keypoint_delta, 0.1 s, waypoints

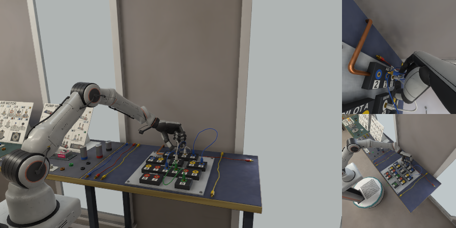R 43 561 1329, 49 72 -48, 72 -3 69, 10, tips 25 44 154, 25 88 157, 9 62 105, -15 57 94, -31 55 85. Base. Camera 1477, -1 26 97, 100 2 0

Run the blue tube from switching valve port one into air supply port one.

R493490503495506507489507501t500503499i500497499m500500499r501499499l501501499 B500500500
